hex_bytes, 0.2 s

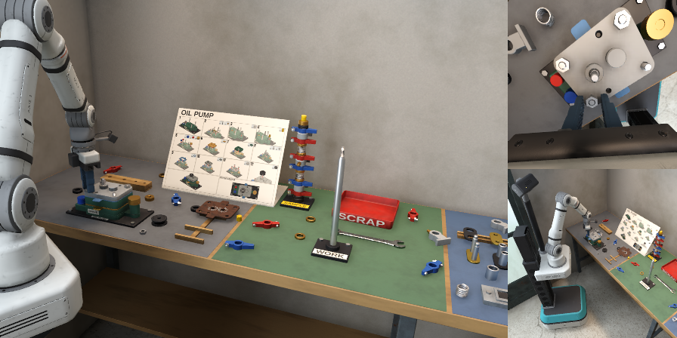R -489 562 1299, 0 100 0, 64 0 -77, 26. Base. Camera 1459, 1 35 94, 100 -3 0

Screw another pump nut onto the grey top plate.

8008008008007F97EEC37800800800
